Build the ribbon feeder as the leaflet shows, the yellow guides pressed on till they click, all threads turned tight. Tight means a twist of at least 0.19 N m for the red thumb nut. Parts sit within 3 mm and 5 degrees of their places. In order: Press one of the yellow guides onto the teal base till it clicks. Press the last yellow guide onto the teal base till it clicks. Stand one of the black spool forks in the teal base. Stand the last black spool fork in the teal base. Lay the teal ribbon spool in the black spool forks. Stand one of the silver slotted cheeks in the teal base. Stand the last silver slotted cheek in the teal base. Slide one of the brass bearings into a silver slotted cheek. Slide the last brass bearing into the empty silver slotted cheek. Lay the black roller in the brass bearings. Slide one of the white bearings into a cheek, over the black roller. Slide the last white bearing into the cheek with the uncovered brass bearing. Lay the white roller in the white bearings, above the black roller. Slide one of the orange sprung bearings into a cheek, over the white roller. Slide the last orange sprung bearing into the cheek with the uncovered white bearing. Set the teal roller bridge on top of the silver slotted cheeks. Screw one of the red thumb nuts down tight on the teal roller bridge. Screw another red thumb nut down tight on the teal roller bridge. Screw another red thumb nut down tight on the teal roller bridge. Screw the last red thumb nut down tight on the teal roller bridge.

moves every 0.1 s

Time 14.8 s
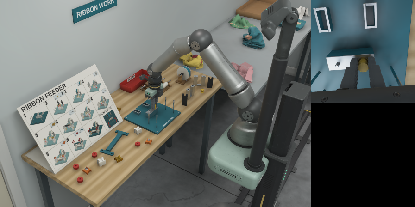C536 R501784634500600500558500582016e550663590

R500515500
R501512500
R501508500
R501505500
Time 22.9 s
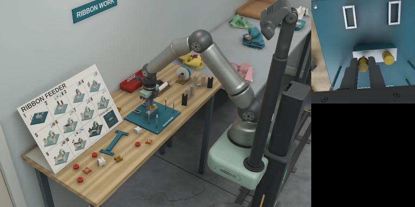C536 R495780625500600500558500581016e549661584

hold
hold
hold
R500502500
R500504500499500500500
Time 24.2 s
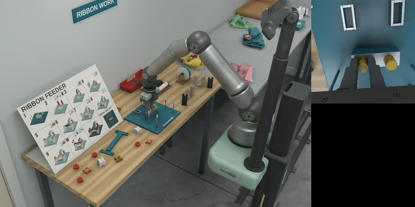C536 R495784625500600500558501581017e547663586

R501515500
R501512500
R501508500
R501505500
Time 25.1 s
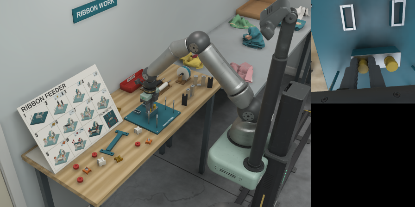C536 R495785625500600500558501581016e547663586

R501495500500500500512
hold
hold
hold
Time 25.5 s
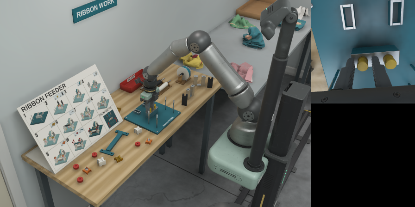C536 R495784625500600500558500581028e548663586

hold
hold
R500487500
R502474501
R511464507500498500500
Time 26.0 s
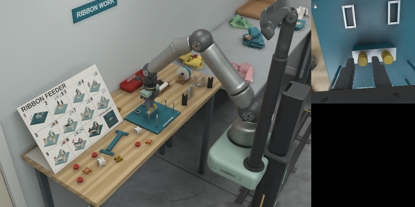C536 R496778625500600500558501581028e551660584

R522463515500495500500
R535474523500492500500e526483502
R544490528500490499500
R547498531500490499500
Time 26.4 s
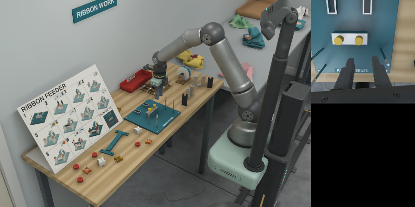C536 R510767634500600500549500587028e562652585

R548499532500490500500
R548500531500490500500
R547501531500490500500
R545504529500490500500
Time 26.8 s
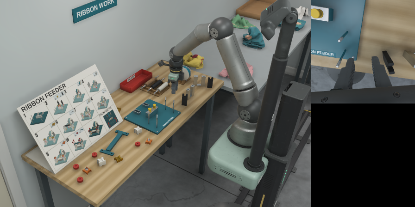C536 R532767648500600499535501594028e572650592

R541507527501491500500
R528516519501494499500
R515522509500497499500
R505516503
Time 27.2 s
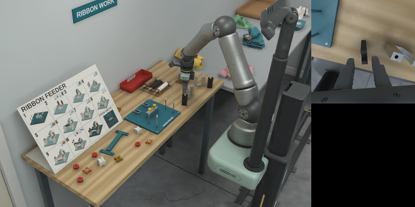C536 R545773656500600500525500597028e575651598

hold
hold
hold
R500510500
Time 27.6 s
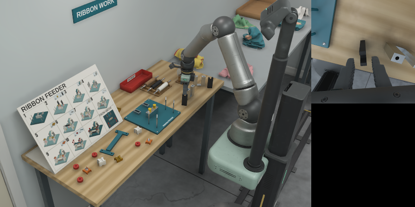C536 R546774656500600500525500597028e575652599

R499519500
R499522500
R500519500500501500500
R500511500
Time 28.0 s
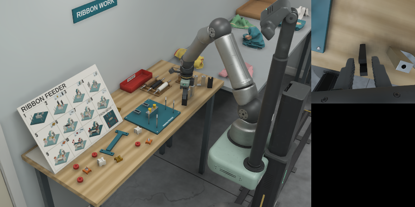C536 R545783656500600500526500597028e572656604

hold
hold
R500500500500500500489
hold
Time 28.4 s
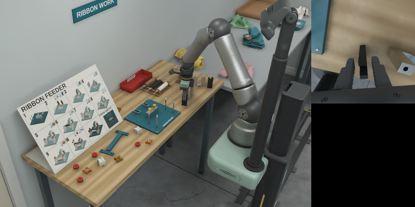C536 R545784656500600500526500597018e571656604

hold
hold
R499500500500500500490
hold
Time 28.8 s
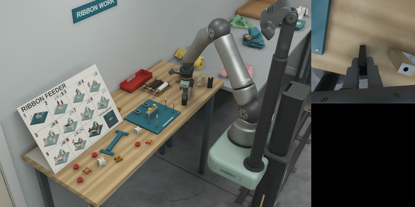C536 R545784656500600500526500597011e571656604

R500500500
hold
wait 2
R500485500
R497470500
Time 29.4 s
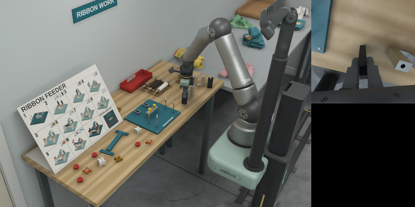C536 R545779657500600500526500597012e572655603

R487459497500502500500
R474456496500505500500
R458467494500508500500
R446483491500510500500
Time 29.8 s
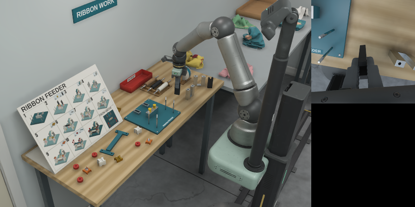C536 R531763654500600500535500594012e573651594

R440495490500511500500
R440498490500511500500
R440500490500511500500
R441503490500511501500
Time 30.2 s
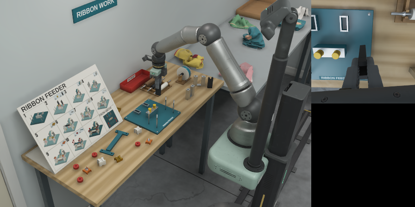C536 R504763651501600500551500586012e559658593

R450512491500509501500e468524498
R462522494500507501500
R479528497500504500500
R492526499
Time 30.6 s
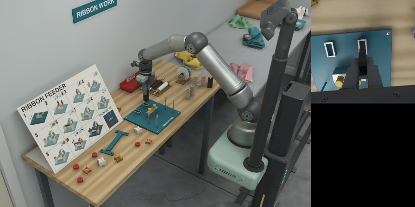C536 R490773648501600500558500581012e547668594

R499516500500501501500
hold
hold
hold
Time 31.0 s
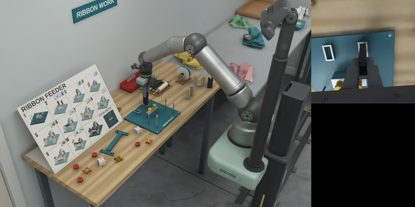C536 R490775648500600500559500581012e546670595

R500502500500499500500
R501504500501499501500
R501506500
R500507499500500500500
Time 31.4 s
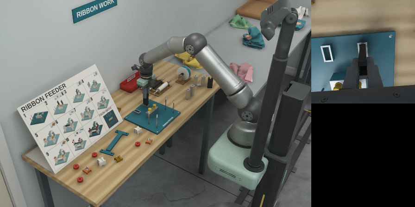C536 R490777648499600501558500581012e546670595

R499508500
R500508500
R501507500
R500505500
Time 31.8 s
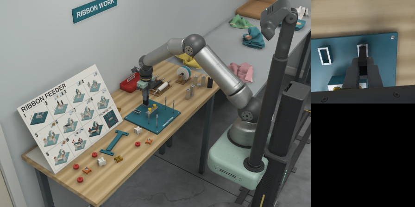C536 R490781648499600500558500581012e544671596

R500503500
hold
hold
R500501500500500500510
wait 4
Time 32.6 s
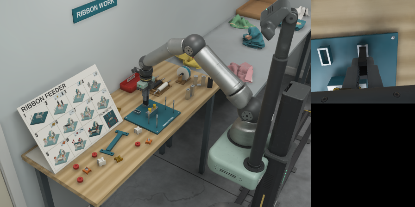C536 R490781648499600500558500581012e544672596

hold
hold
hold
R500486500
R501470501
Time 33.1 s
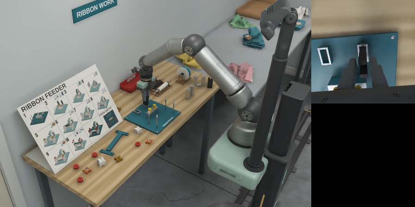C536 R490779648499600500558500581022e545670596

R506456504500499500500
R514451508500497500500
R528458516500495500500
R542472524500492499503
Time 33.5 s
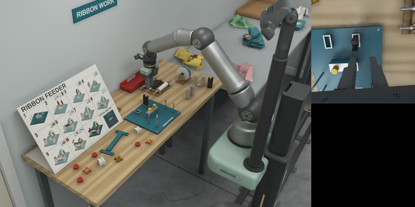C536 R497759652499600501554500584022e554661594

R549487529499491499500
R551497530499490500500
R552500531500490500500
R553500530500490499500
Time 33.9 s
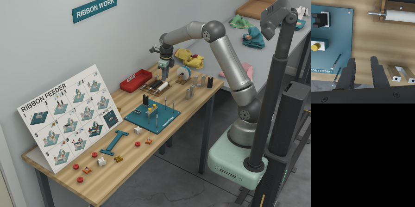C536 R520756665499600500541501591025e566656599

R552500530500490499500
R552501531500490500503
R552500531501490500500
R552500530501491500500
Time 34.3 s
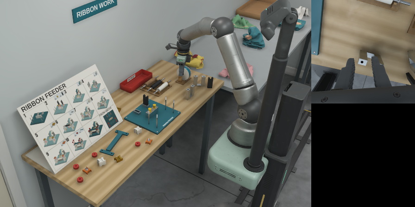C536 R540756677499600500528500596028e576655605

R552500530500491500500e516502515
R552500531500490499500
R552500530500490499500
R552501530500490500503
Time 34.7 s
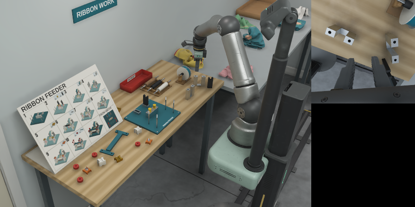C536 R567756691500600500512500599028e584656612

R548507528500491500500
R542516525500492499500
R531526519501494499500
R520532512501496500500
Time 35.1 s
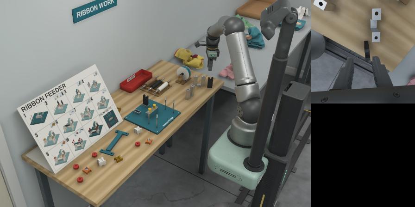C536 R586763702500600500499500600031e592662622

R510532506
R504528503
R501516500
R500505499
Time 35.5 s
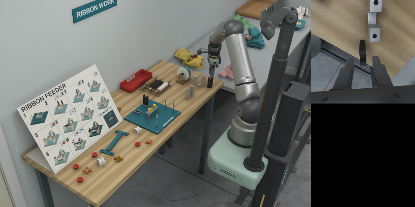C536 R589774703500600500498500600031e593667627

hold
hold
hold
hold
R500509501
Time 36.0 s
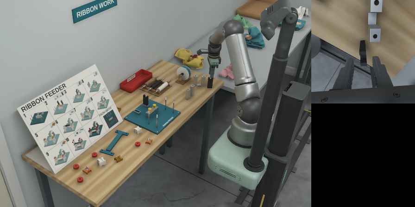C536 R589774703500600500498500600031e593667627

R500518501
R499522500
R499519499
R500512500
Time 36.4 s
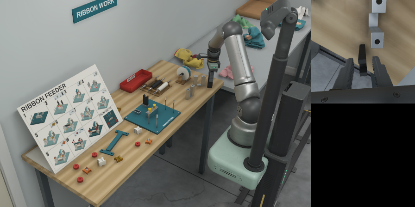C536 R589783703500600500498500600031e592671630

hold
hold
R500499500500500500487
hold
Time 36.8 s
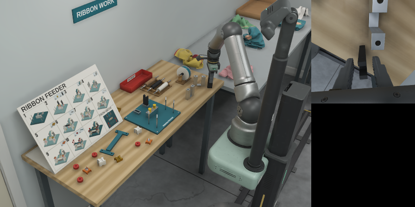C536 R589784703500600500498500600031e592671631

hold
hold
R500500500500500500490
hold
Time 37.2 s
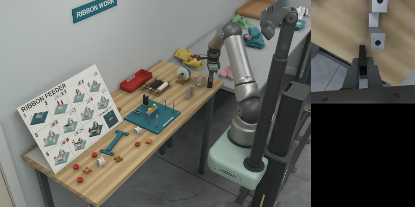C536 R589784703500600500498500600011e592671631

hold
hold
R500500499500500500496
hold
R500500500
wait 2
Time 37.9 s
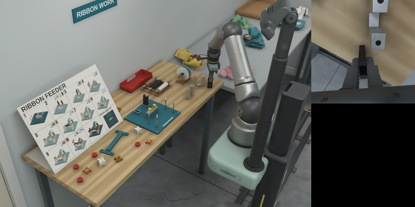C536 R589784703500600500498500600011e592671631

R500486500
R499469500
R495454496500501500500
R487448491500502500500
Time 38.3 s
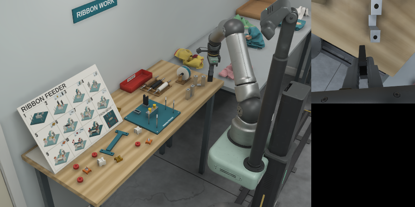C536 R587768702500600501499499600011e592665625

R473456482500504500500
R460471473499507500500
R451486467499508500500
R449496466500509500500
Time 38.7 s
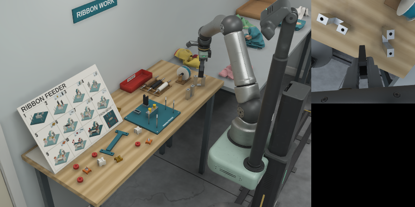C536 R568757690500600500509500600011e587656613

R448500465500509500500
R448500465499509500500e477495479
R448500465499509500500
R448501465500508500500
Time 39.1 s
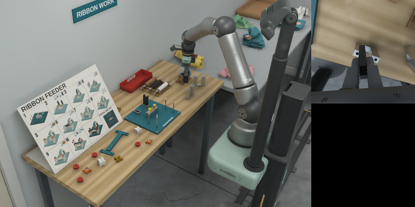C536 R544757675500600500523500597011e577654604

R449500466500508500500
R448500465500509500500
R448500465500509500500
R448500466500509501500
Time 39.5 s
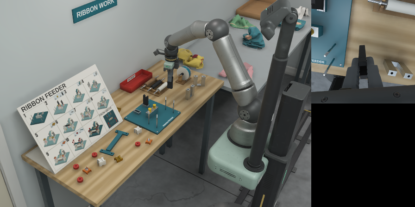C536 R521757660501600500536499593011e568654596

R448500466500509501500
R448500465499509500500
R448500465500509500500
R449501466500508500500
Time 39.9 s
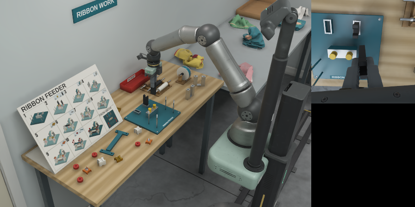C536 R497757645500600500549500587011e557657590

R451505467500508501500
R456512470500508501500
R467523478500506500500
R478532486500503500500
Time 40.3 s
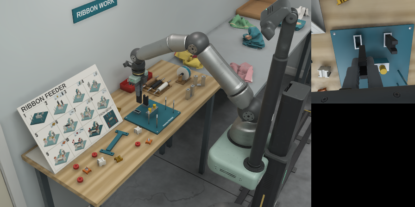C536 R480765633501600500558499582011e546664586

R489533493
R496528497
R500516499
hold
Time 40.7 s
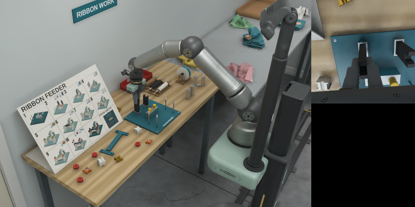C536 R478775632500600500558500582011e541670588

hold
R500500501500501500500
hold
hold
R500501499
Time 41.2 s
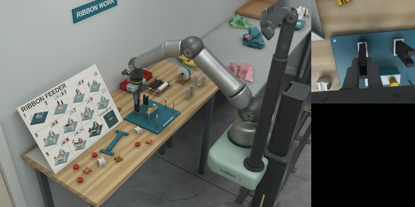C536 R478775632500600500559500581011e541670588

R499503499501500500500
R499506500
R500508500
R501508500
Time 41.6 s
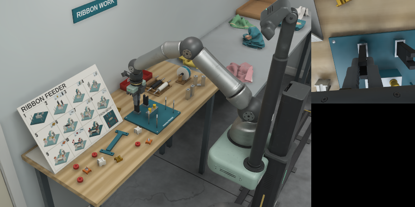C536 R478777632500600501559499581011e540671587

R500508499
R500507500
R499505500
R500503500
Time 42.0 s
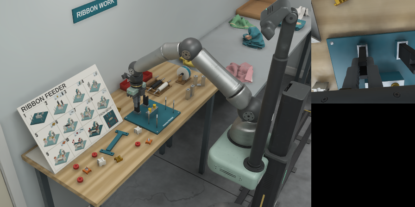C536 R478780632500600501559499581011e540672588

hold
hold
hold
R500500500500500499511
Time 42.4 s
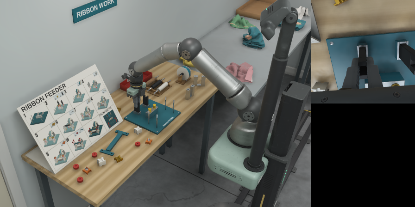C536 R478781632500600501559499581012e539672588

hold
hold
hold
hold
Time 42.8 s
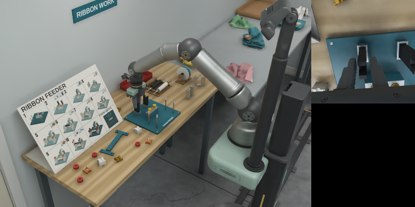C536 R478781632501600501559498581022e539672588

hold
hold
hold
R500487500
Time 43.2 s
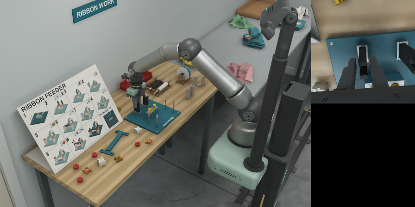C536 R478781632501600501559498581022e539672588

R501472501e508488494
R508461510e514484497
R515460521500500500503e518483503
R525474535e518488512
